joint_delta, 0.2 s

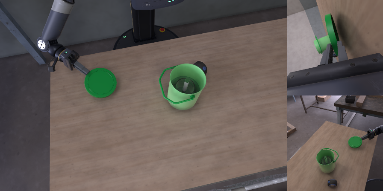R joints 66 90 44 63 92 -47, 451 -386 59, 68 67 -30, -22 -21 -95, 16. Torso joints 479. Camera 991 -203 807, -44 6 -90, 21 98 -3

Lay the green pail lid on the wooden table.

R499503500495488499515
